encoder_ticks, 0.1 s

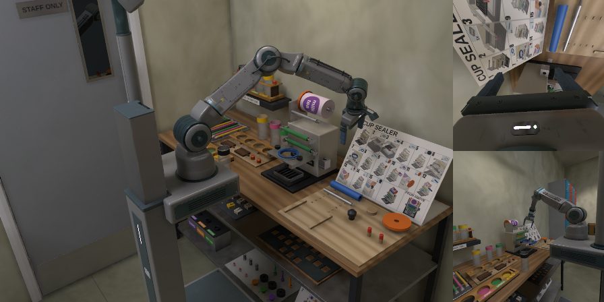R joints 5 52 -38 73 53 67 29, 671 -224 1019, 22 23 -95, -96 -10 -25, 110. Torso joints 590. Base. Camera -618 -1255 1785, 49 75 -46, 82 -57 -7
2108,2643,1618,2881,2647,2809,2373,110,590,0,0,2048

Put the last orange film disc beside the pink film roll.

2113,2679,1587,2897,2613,2717,2344,110,590,0,0,2048
